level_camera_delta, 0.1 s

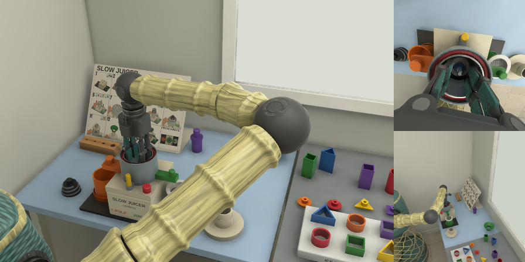R -188 731 1039, 0 100 0, 87 0 -49, 36. Base. Camera 926, -1 53 85, 100 1 0

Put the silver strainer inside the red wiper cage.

R500500500500500500494 B500500500
